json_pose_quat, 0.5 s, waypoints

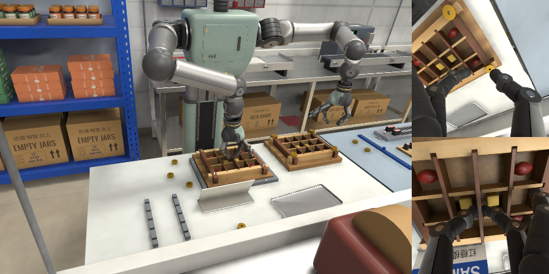R 383 -32 72, -3 8 -100, 0 100 8, 0, tips 0 -11 145, 23 79 145, 0 7 147, -23 78 145. L 378 455 171, 0 0 -100, 62 78 0, 28, tips 0 24 145, 23 -101 131, 0 -22 147, -23 -103 129. Base. Camera 1252 -458 713, -81 29 -50, 31 95 4
{"right": {"position": [0.383, -0.032, 0.072], "rotation": [0.015, 0.002, -0.999, -0.042], "gripper": 0.000, "thumb": [0.000, -0.011, 0.145], "index": [0.023, 0.079, 0.145], "middle": [0.000, 0.007, 0.147], "ring": [-0.023, 0.078, 0.145]}, "left": {"position": [0.378, 0.455, 0.171], "rotation": [0.001, 0.330, 0.944, -0.002], "gripper": 0.028, "thumb": [0.000, 0.024, 0.145], "index": [0.023, -0.101, 0.131], "middle": [0.000, -0.022, 0.147], "ring": [-0.023, -0.103, 0.129]}, "base": [0.000, 0.000, 0.000]}

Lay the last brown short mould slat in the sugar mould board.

{"right": {"position": [0.382, -0.031, 0.067], "thumb": [0.000, 0.001, 0.139], "middle": [0.000, -0.012, 0.137]}, "left": {"thumb": [0.000, 0.024, 0.144], "index": [0.023, -0.103, 0.128]}}
